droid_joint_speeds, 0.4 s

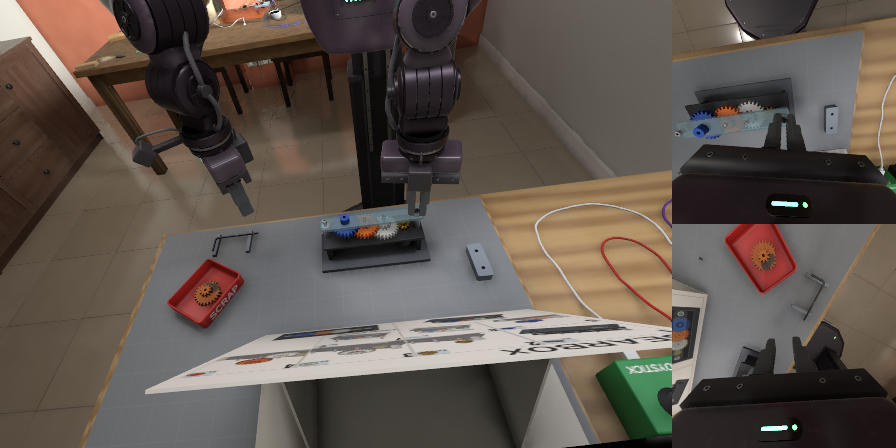R joints 124 51 -132 114 -69 13 -156, 440 -255 151, 0 0 -100, -83 -56 0, 24. L joints 118 11 -130 104 -51 18 -8, 443 42 113, 0 0 -100, 15 99 0, 7. Torso joints 731. Base. Camera 831 -26 523, -66 -13 -74, -4 99 -14

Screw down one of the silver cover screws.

[0.01, 0.00, 0.00, 0.00, -0.01, 0.01, 0.00, 0.78, 0.01, 0.00, 0.00, 0.00, 0.00, 0.01, -2.06, 1.00, -0.003, 0.000, 0.000, 0.000]
